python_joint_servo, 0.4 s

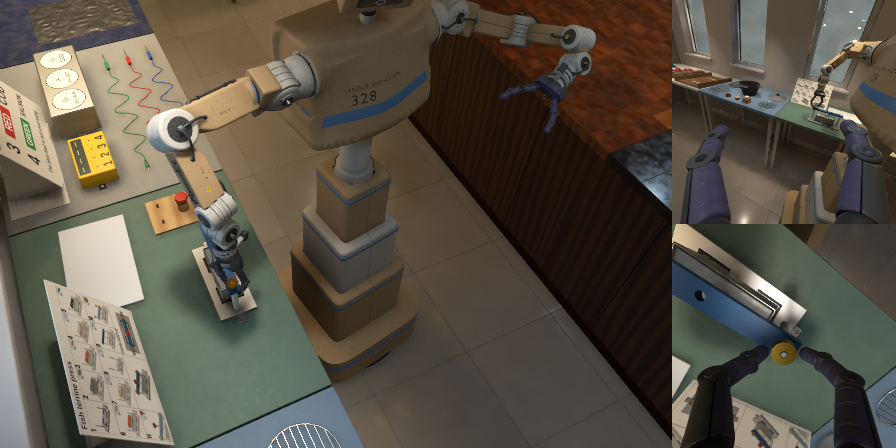R joints -19 100 -31 108 -40 -4 83, 183 -549 146, 0 0 -100, 93 37 0, 35, tips 0 -26 146, 0 26 146. L joints 15 63 8 96 -78 51 136, 348 301 449, 17 -98 -14, -96 -20 19, 126, tips 0 75 146, 0 -74 147. Torso joints 725. Base. Camera 1051 -881 1528, -49 38 -78, 59 81 3
right.servo_j([-0.325, 1.751, -0.536, 1.885, -0.695, -0.070, 1.453])
right.gripper.move(0.035)
right.move_thumb(0.000, -0.026, 0.146)
right.move_index(0.000, 0.026, 0.146)
left.servo_j([0.263, 1.100, 0.139, 1.669, -1.368, 0.894, 2.381])
left.gripper.move(0.126)
left.move_thumb(0.000, 0.075, 0.146)
left.move_index(0.000, -0.074, 0.147)
torso.move(0.725)
base.move(0.000, 0.000, 0.000)

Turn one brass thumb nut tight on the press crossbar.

right.servo_j([-0.460, 1.810, -0.473, 1.899, -0.611, -0.056, 0.507])
left.servo_j([0.265, 1.100, 0.143, 1.672, -1.369, 0.894, 2.387])
torso.move(0.723)
